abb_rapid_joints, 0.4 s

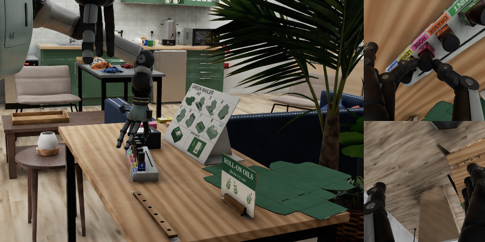R joints 164 55 -134 131 -84 42 63, 365 -303 499, 0 0 -100, 0 100 0, 126, tips 0 -75 145, 23 74 147, 0 74 147, -23 74 147. L joints 57 73 -81 94 -69 -6 -22, 417 464 103, -5 -6 -100, 64 77 -8, 17, tips 0 20 144, 23 -78 145, 0 -14 146, -23 -87 142. Torso joints 853. Base. Camera 487 -1164 566, 5 97 -22, 100 -5 3
T_ROB_R: MoveAbsJ [164.3,54.9,-134.0,131.3,-83.9,41.7,62.7], vmax, fine, tool0;
T_ROB_R: g_MoveTo 126.1;
T_ROB_R: Set_thumb [0.0,-75.3,145.1];
T_ROB_R: Set_index [23.0,73.7,146.7];
T_ROB_R: Set_middle [0.0,73.7,146.7];
T_ROB_R: Set_ring [-23.0,73.7,146.7];
T_ROB_L: MoveAbsJ [57.2,73.3,-80.9,93.8,-69.5,-6.1,-21.7], vmax, fine, tool0;
T_ROB_L: g_MoveTo 17.3;
T_ROB_L: Set_thumb [0.0,20.5,144.4];
T_ROB_L: Set_index [23.0,-78.4,145.0];
T_ROB_L: Set_middle [0.0,-14.5,146.1];
T_ROB_L: Set_ring [-23.0,-86.5,141.6];
Set_torso [852.9];
Set_base [0.0,0.0,0.0];

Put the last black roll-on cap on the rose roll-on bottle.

T_ROB_R: MoveAbsJ [164.3,54.9,-133.9,131.2,-83.9,41.8,62.7], vmax, fine, tool0;
T_ROB_R: Set_index [23.0,73.6,146.8];
T_ROB_R: Set_middle [0.0,73.6,146.8];
T_ROB_R: Set_ring [-23.0,73.6,146.8];
T_ROB_L: MoveAbsJ [61.0,70.8,-84.9,93.7,-72.1,-9.2,-71.1], vmax, fine, tool0;
T_ROB_L: g_MoveTo 2.4;
T_ROB_L: Set_thumb [0.0,3.5,137.4];
T_ROB_L: Set_index [23.0,-78.1,145.2];
T_ROB_L: Set_middle [0.0,9.5,135.2];
T_ROB_L: Set_ring [-23.0,-88.6,140.1];
Set_base [0.1,0.1,0.0];
